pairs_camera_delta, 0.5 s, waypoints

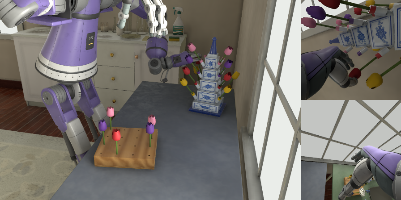R -21 -151 582, -1 92 40, 73 28 -62, 96, tips 15 -12 123, 21 106 124, 4 106 125, -13 107 122. L 240 -209 1480, 80 -14 59, -55 24 80, 33, tips 15 -23 124, 23 -71 126, 6 -70 125, -10 -40 63. Base. Camera 622, 1 -92 -40

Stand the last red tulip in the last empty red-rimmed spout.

L: position x=-6 y=-9 z=-1 grip=+4 thumb thumb_x=+0 thumb_y=+2 thumb_z=+0 index index_x=+0 index_y=-2 index_z=+0 middle middle_x=+0 middle_y=-2 middle_z=+0 ring ring_x=+0 ring_y=+0 ring_z=+3 | base forward=+0 left=+0 turn_left=+0.0
